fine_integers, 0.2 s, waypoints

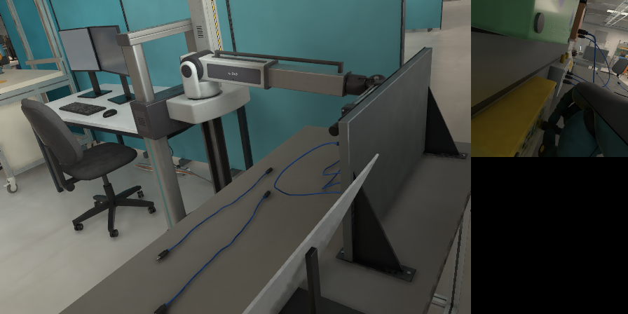R 906 35 58, 50 -16 -85, 13 -96 26, 0, tips 16 37 104, 19 57 103, 7 33 70, -8 29 64, -17 30 57. Base. Camera 1387 -1028 592, -69 59 -42, 69 70 -15
90579,3456,5797,28162,2873,7335,0,1609,3731,10429,1920,5697,10265,695,3268,7022,-757,2917,6384,-1730,3047,5686,0,0,0

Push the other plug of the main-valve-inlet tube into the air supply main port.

90296,3454,5597,28191,2917,7262,0,2056,5757,8811,2374,3823,8806,691,3268,7009,-809,2942,6332,-1696,3062,5786,53,-36,2
